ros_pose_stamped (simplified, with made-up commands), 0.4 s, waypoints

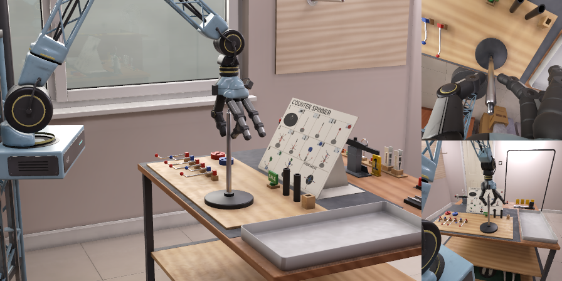R 645 148 244, 0 -1 -100, 63 -78 1, 24, tips 0 -25 176, 30 118 163, 0 22 178, -30 118 163. Base. Camera 564 -1870 702, 1 97 -24, 100 -1 -1
pose: {position: {x: 0.6450, y: 0.1475, z: 0.2438}, orientation: {x: 0.943, y: 0.333, z: -0.002, w: 0.003}}
gripper: {position: 0.0236}
thumb: {thumb_x: 0.0000, thumb_y: -0.0251, thumb_z: 0.1756}
index: {index_x: 0.0303, index_y: 0.1177, index_z: 0.1625}
middle: {middle_x: 0.0000, middle_y: 0.0218, middle_z: 0.1778}
ring: {ring_x: -0.0303, ring_y: 0.1177, ring_z: 0.1625}
base: {forward: 0.0000, left: 0.0000, turn_left: 0.000}

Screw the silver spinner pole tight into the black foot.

pose: {position: {x: 0.6456, y: 0.1480, z: 0.2441}, orientation: {x: 0.771, y: 0.637, z: -0.001, w: 0.002}}
gripper: {position: 0.0243}
thumb: {thumb_x: 0.0000, thumb_y: -0.0255, thumb_z: 0.1754}
index: {index_x: 0.0303, index_y: 0.1241, index_z: 0.1568}
middle: {middle_x: 0.0000, middle_y: 0.0221, middle_z: 0.1779}
ring: {ring_x: -0.0303, ring_y: 0.1247, ring_z: 0.1575}
